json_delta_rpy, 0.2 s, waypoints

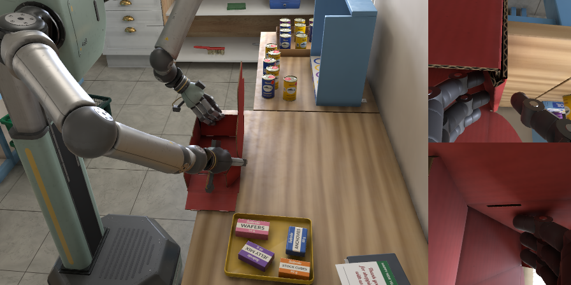R 537 -78 836, 38 73 -57, -92 34 -17, 49, tips 0 -37 145, 23 23 142, 0 30 147, -23 30 147. L 466 124 880, 70 2 -71, -2 100 1, 22, tips 0 22 144, 23 -24 148, 0 -18 146, -23 -28 146. Base. Camera 647 -1095 1642, -13 80 -58, 99 12 -5

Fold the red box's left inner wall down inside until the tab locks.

{"right": {"position": {"x": -1.4, "y": -4.8, "z": -16.2}, "rotation": {"roll": -0.7, "pitch": 0.0, "yaw": -0.6}, "grip": 0.37, "thumb": {"thumb_x": 0.0, "thumb_y": 2.7, "thumb_z": -0.3}, "index": {"index_x": 0.0, "index_y": 7.0, "index_z": 3.9}, "middle": {"middle_x": 0.0, "middle_y": -0.1, "middle_z": 0.1}, "ring": {"ring_x": 0.0, "ring_y": -0.1, "ring_z": 0.1}}, "left": {"position": {"x": 1.4, "y": 0.6, "z": -0.9}, "rotation": {"roll": 0.2, "pitch": 0.1, "yaw": 0.0}, "grip": 0.08, "thumb": {"thumb_x": 0.0, "thumb_y": -11.5, "thumb_z": 0.0}, "index": {"index_x": 0.0, "index_y": 4.0, "index_z": -1.0}, "middle": {"middle_x": 0.0, "middle_y": 3.9, "middle_z": 1.0}, "ring": {"ring_x": 0.0, "ring_y": 8.0, "ring_z": 1.5}}}
